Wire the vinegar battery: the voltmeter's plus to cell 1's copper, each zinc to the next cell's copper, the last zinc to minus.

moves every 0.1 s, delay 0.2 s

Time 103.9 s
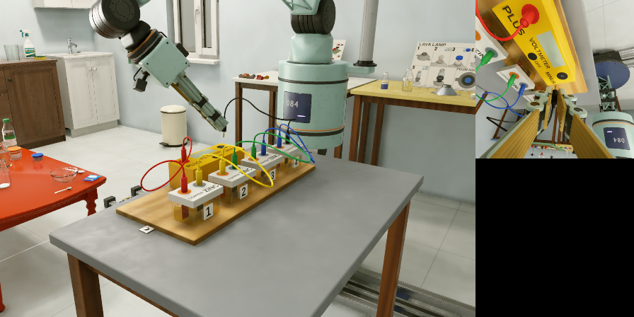C519 R488562501563573527458503591012e491426554

hold
hold
hold
hold
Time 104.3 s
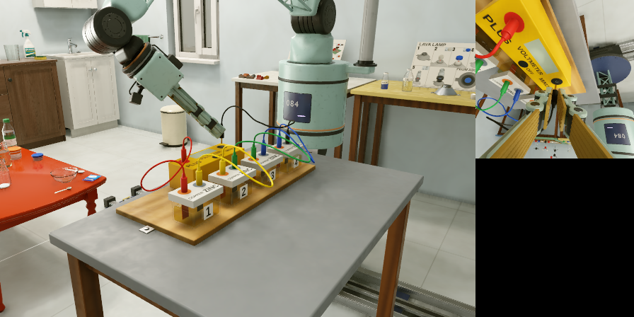C519 R487566502565571528460501592012e487433553

hold
hold
hold
R500503500501500500500
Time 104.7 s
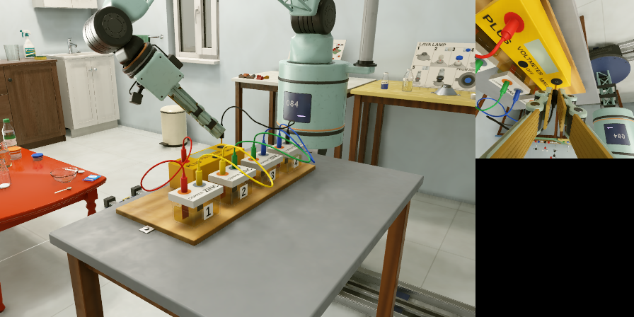C519 R487566502565571528460501592012e487433553

R500507500502500499500
R500509500
R500509501
R500509501
R500509501499500501500
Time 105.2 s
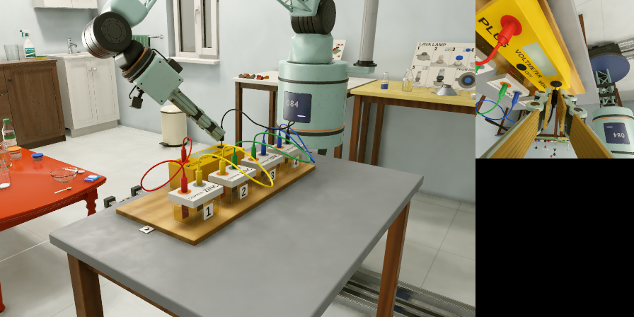C519 R486568502566569530460499591012e486437552

R500511500
R500511500499500502500
R500511500
R501512501
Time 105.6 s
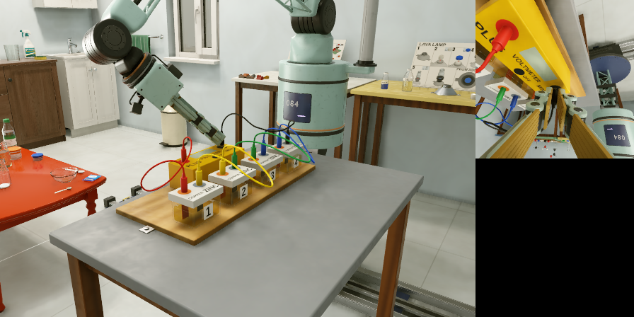C519 R486571502566569529460500591011e486439551

R501512501
hold
hold
R500504500500500501500
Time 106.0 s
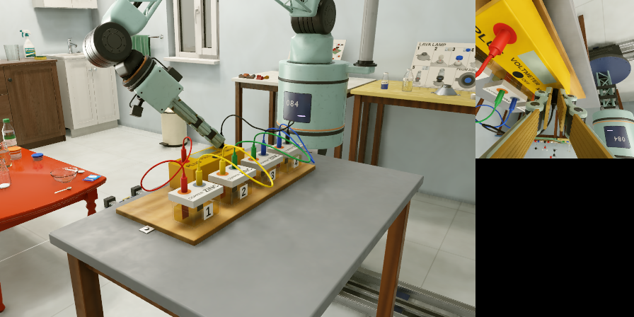C519 R486572502566570529460500591012e486439551

R500502499500500500512
R500501499
hold
hold
